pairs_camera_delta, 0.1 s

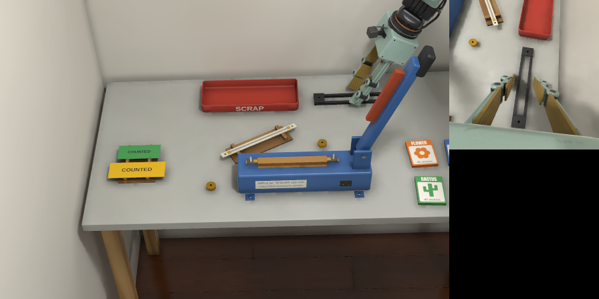R 378 -171 2140, -39 63 67, 1 -72 69, 56. Base. Camera 1486, -5 -69 -72

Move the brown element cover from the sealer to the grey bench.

position x=-2 y=-11 z=-14 grip=-10 | base forward=+0 left=+0 turn_left=+0.0
